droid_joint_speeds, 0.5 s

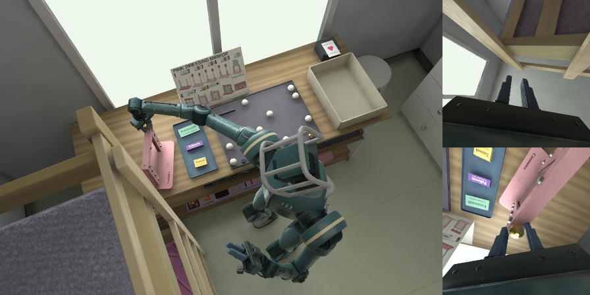R joints 74 68 -42 44 61 -108 -139, 414 -675 289, 0 0 -100, 95 31 0, 35. L joints 21 10 -9 138 65 -24 115, 395 89 567, 44 -57 69, 24 82 53, 20. Torso joints 421. Base. Camera 452 251 1800, -17 -37 -91, -84 53 -6

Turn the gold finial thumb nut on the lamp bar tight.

[-0.02, -0.01, 0.05, 0.00, -0.03, -0.01, 0.77, 1.00, 0.00, 0.00, 0.00, 0.00, 0.00, 0.00, 0.00, 0.81, 0.000, 0.000, 0.000, 0.000]
